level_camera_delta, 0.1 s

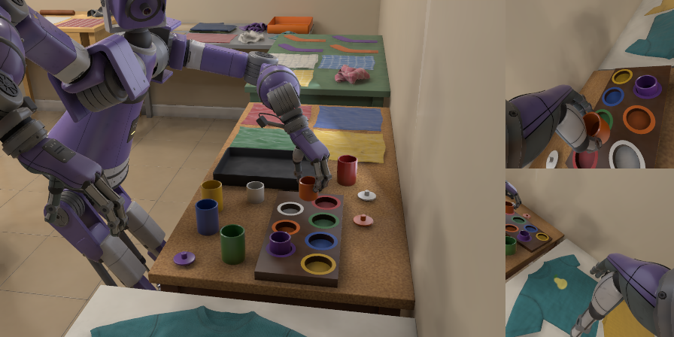R -271 422 701, 0 100 0, 99 0 -17, 96, tips 15 -12 123, 21 106 124, 4 106 125, -13 107 122. L 130 624 1189, 0 100 0, -69 0 73, 43, tips 15 -16 124, 24 -74 125, 7 -74 125, -10 -42 56. Base. Camera 1541, -1 44 90, 100 2 0

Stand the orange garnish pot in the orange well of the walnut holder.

R500500500 L467505466500504500485t501486498i499508499m500507498r500500500 B500500500
